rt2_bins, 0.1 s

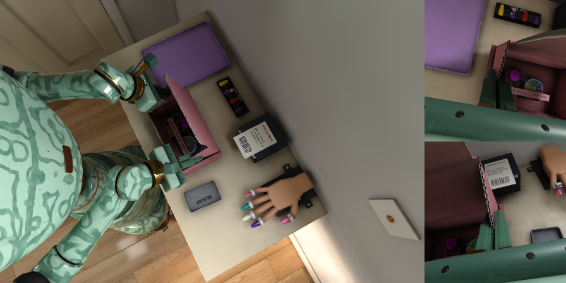R 411 -28 148, 81 20 -54, 24 -97 0, 2. L 359 172 163, 49 13 -86, 26 -97 0, 2. Base. Camera 430 -154 897, 4 21 -98, 98 -22 0

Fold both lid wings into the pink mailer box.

0 125 128 124 132 115 127 255 124 126 124 130 115 128 255 128 128 128
